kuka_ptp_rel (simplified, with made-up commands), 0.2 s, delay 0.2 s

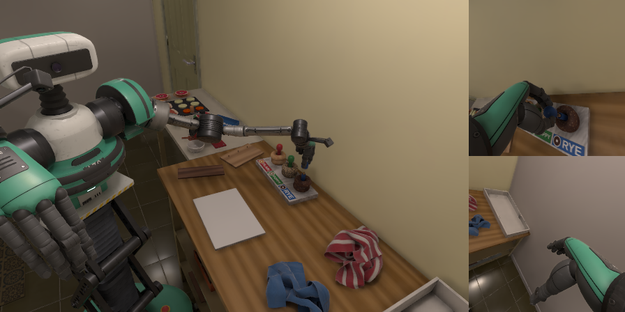R joints -5 132 36 100 117 -71 33, 447 -262 537, 0 0 -100, 100 0 0, 96, tips 15 -12 123, 21 106 124, 4 106 125, -13 107 122, -28 104 102. L joints 49 45 -18 55 7 -92 74, 514 626 158, -1 1 -100, 3 -100 -1, 20, tips 15 -28 124, 24 -62 125, 7 -65 126, -10 -42 58, -22 -41 52. Torso joints 372. Base. Camera 785 -367 841, -44 71 -55, 85 53 0

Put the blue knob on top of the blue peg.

R: PTP_REL {A1 0.11, A2 -0.02, A3 0.01, A4 0.10, A5 0.00, A6 -0.04, A7 0.07}
L: PTP_REL {A1 -0.12, A2 -0.05, A3 0.03, A4 -0.06, A5 -0.01, A6 0.15, A7 0.09}
L: GRIP(5.2)
L: SET_ring({ring_x 0.0, ring_y 1.0, ring_z 0.3})
L: SET_little({little_x -0.5, little_y 1.0, little_z 0.6})
